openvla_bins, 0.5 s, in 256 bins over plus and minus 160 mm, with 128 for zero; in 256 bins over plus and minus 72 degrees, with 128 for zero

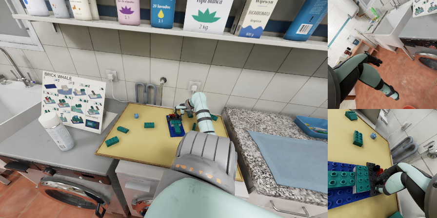R 95 48 806, -7 78 62, -79 -42 45, 7, tips 12 28 104, 21 46 105, 5 50 105. L -547 245 171, -7 79 61, 91 30 -28, 81, tips 13 10 103, 18 -89 104, 3 -90 105. Base. Head -66 36. Camera 1432, 7 -79 -61

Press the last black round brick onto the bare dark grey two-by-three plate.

128 127 128 128 128 128 36 126 116 131 129 135 129 128 135 130 128 128 128 128 128 128 255 128 128 128 128 128 128 128 128 128 128 128 128 128 128
